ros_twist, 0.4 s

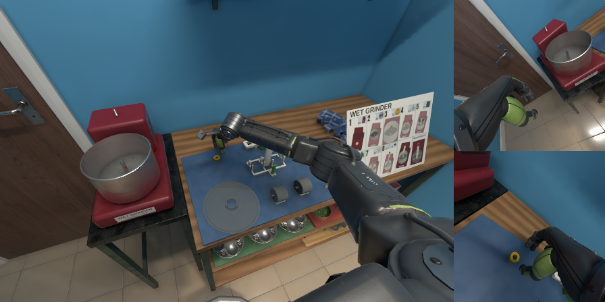R 641 -201 68, 0 1 -100, 100 -1 0, 40, tips 15 20 125, 24 74 125, 6 75 125, -10 40 66, -21 39 59. L 382 357 325, -1 -1 -100, -100 1 1, 21, tips 15 -29 125, 24 -64 125, 6 -65 125, -10 -40 66, -22 -39 59. Base. Head -21 45. Camera 99 -27 626, 66 -25 -71, -35 -94 0

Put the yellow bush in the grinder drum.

right_twist: {linear: {x: 0.000, y: 0.025, z: -0.085}, angular: {x: 0.00, y: 0.00, z: 0.00}}
right_gripper: {position: 0.033}
right_thumb: {thumb_x: 0.000, thumb_y: 0.017, thumb_z: 0.000}
right_index: {index_x: 0.000, index_y: -0.015, index_z: 0.000}
right_middle: {middle_x: 0.000, middle_y: -0.015, middle_z: 0.000}
right_ring: {ring_x: 0.000, ring_y: 0.000, ring_z: 0.000}
right_little: {little_x: 0.000, little_y: 0.000, little_z: 0.000}
left_twist: {linear: {x: -0.001, y: 0.000, z: -0.001}, angular: {x: 0.00, y: 0.00, z: 0.00}}
left_gripper: {position: 0.021}
left_thumb: {thumb_x: 0.000, thumb_y: 0.000, thumb_z: 0.000}
left_index: {index_x: 0.000, index_y: 0.000, index_z: 0.000}
left_middle: {middle_x: 0.000, middle_y: 0.000, middle_z: 0.000}
left_ring: {ring_x: 0.000, ring_y: 0.000, ring_z: 0.000}
left_little: {little_x: 0.000, little_y: 0.000, little_z: 0.000}
cmd_vel: {linear: {x: 0.000, y: 0.000}, angular: {z: 0.000}}
head: {pan: 0.00, tilt: 0.00}
